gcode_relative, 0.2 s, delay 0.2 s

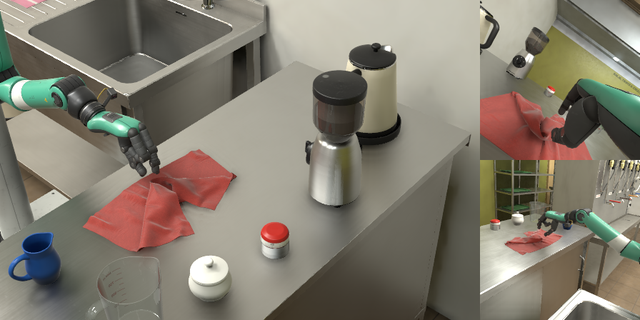R 633 30 978, 54 1 -84, 84 3 54, 20, tips 22 30 153, 23 86 155, 9 54 93. Camera 1729 -768 2027, -55 56 -61, 73 68 -4

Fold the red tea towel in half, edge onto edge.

G91 G1 X28.0 Y-9.6 Z0.2 A-0.9 B6.2 C3.6 S19.7
